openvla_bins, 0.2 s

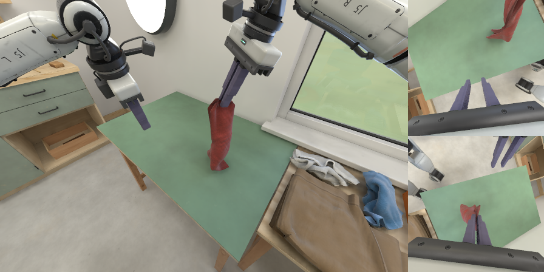R 57 -100 417, -29 61 73, -36 -78 51, 5. L -188 -46 452, 2 55 83, 59 67 -46, 32. Base. Head 0 41. Camera 538, 0 -75 -66

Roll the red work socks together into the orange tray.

128 119 120 128 128 128 0 128 119 120 128 128 128 64 128 128 128 128 128
